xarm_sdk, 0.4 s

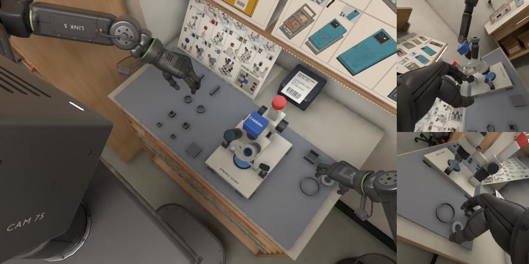R 528 -259 74, 3 -4 -100, 11 99 -4, 60, tips 13 3 105, 20 76 106, 6 75 105, -8 34 56, -18 33 50. L 403 189 270, 10 -24 -97, -37 89 -26, 38, tips 13 -14 104, 19 -65 105, 5 -65 105, -9 -34 55, -18 -33 50. Base. Camera 144 -141 883, 28 32 -91, 68 -73 -5
right.set_servo_cartesian([527.9, -259.4, 73.6, -177.7, 2.0, 173.7])
right.set_gripper_position(633)
right.move_thumb(12.7, 3.0, 104.7)
right.move_index(19.7, 75.7, 105.7)
right.move_middle(5.7, 75.5, 105.1)
right.move_ring(-8.0, 33.9, 55.8)
right.move_little(-17.5, 32.9, 50.2)
left.set_servo_cartesian([402.6, 188.7, 269.7, -165.2, 0.1, -157.5])
left.set_gripper_position(406)
left.move_thumb(12.9, -13.6, 104.4)
left.move_index(19.4, -64.6, 105.5)
left.move_middle(5.1, -64.8, 105.4)
left.move_ring(-8.6, -34.3, 55.4)
left.move_little(-18.2, -33.4, 49.6)
base.move(0.0, 0.0, 0.0)

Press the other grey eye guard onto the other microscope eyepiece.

right.set_servo_cartesian([556.0, -259.5, 47.0, -179.9, 0.0, 165.9])
right.move_thumb(12.8, 2.5, 104.7)
right.move_index(19.6, 75.8, 105.6)
right.move_middle(5.6, 75.1, 105.1)
right.move_ring(-8.1, 33.9, 55.1)
right.move_little(-17.4, 32.9, 50.3)
left.set_servo_cartesian([402.1, 188.7, 269.7, -165.1, 0.1, -157.5])
left.set_gripper_position(409)
left.move_thumb(12.9, -12.9, 104.4)
left.move_index(19.5, -63.8, 105.4)
left.move_middle(5.0, -64.8, 105.4)
left.move_ring(-8.6, -34.3, 55.5)
left.move_little(-18.0, -33.4, 49.6)
base.move(0.0, 0.1, 0.0)
